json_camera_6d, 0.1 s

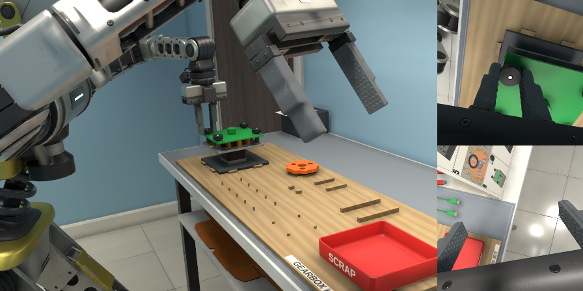R 116 -32 410, 47 87 -15, -68 25 -69, 110. L -30 -46 1187, 8 96 26, 91 -18 37, 24. Base. Camera 378, -8 -96 -27
{"right": {"position": [0.116, -0.032, 0.410], "rotation": [0.561, -0.427, -0.709, -0.680, 0.251, -0.689], "gripper": 0.110}, "left": {"position": [-0.030, -0.046, 1.187], "rotation": [-0.399, -0.211, 0.892, 0.913, -0.177, 0.367], "gripper": 0.024}, "base": [0.000, 0.000, 0.000]}

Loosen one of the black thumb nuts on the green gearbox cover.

{"right": {"position": [0.116, -0.032, 0.410], "rotation": [0.563, -0.426, -0.708, -0.679, 0.251, -0.690], "gripper": 0.110}, "left": {"position": [-0.031, -0.048, 1.187], "rotation": [-0.351, -0.220, 0.910, 0.933, -0.165, 0.320], "gripper": 0.038}, "base": [0.000, 0.000, 0.000]}
